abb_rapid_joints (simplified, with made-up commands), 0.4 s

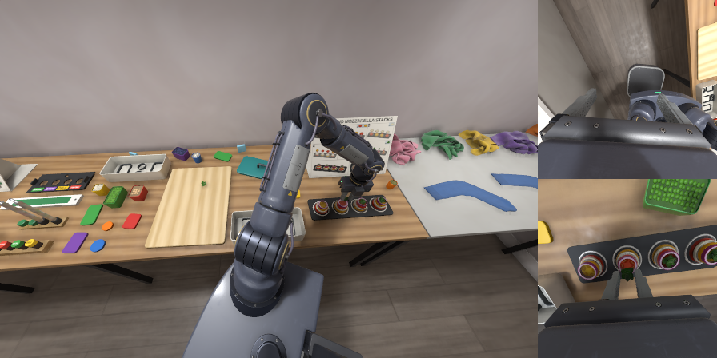R joints 94 33 -44 93 45 54 -86, -181 -578 862, 0 1 -100, -93 -36 0, 26. L joints 68 -13 66 81 -8 103 -5, 334 270 1249, 0 0 -100, 0 -100 0, 110. Torso joints 516. Base. Head -70 52. Camera -4 -72 1523, 21 -58 -79, -94 -34 0
T_ROB_R: MoveAbsJ [93.9,33.2,-44.3,93.1,45.1,54.2,-86.0], v10, fine, tool0;
T_ROB_R: g_MoveTo 26.1;
T_ROB_L: MoveAbsJ [68.2,-13.4,65.9,81.2,-8.1,103.2,-4.7], v10, fine, tool0;
T_ROB_L: g_MoveTo 110.0;
Set_torso [516.2];
Set_base [0.0,0.0,0.0];
Set_head [-70.1,52.0];

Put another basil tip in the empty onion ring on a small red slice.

T_ROB_R: MoveAbsJ [95.0,36.1,-42.1,93.1,47.6,51.5,-87.5], v80, fine, tool0;
T_ROB_R: g_MoveTo 24.0;
Set_base [0.0,0.1,0.0];
Set_head [-70.0,51.9];
